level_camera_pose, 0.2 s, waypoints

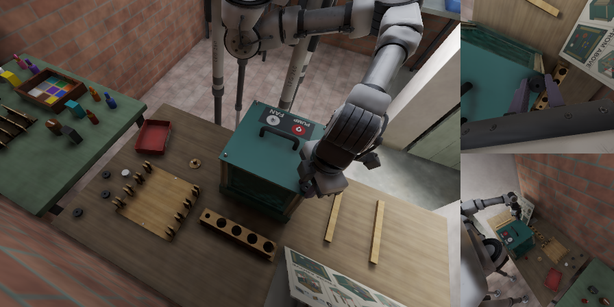R 201 496 228, 0 100 0, 19 0 -98, 27. Base. Camera 748, 3 84 54, 100 -3 0
R550624307500600500519500402027 B500500500

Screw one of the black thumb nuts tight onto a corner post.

R550624307499600500518500402021 B499500500
